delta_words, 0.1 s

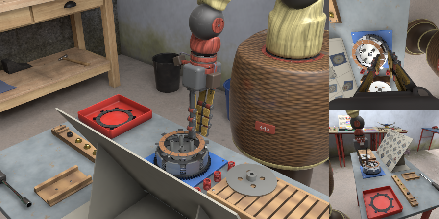R 66 538 856, -8 99 -8, 70 12 70, 23. Camera 620, -2 49 87, 100 3 0

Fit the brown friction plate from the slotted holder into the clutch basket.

R down 8 near 3 cw 1 close 6
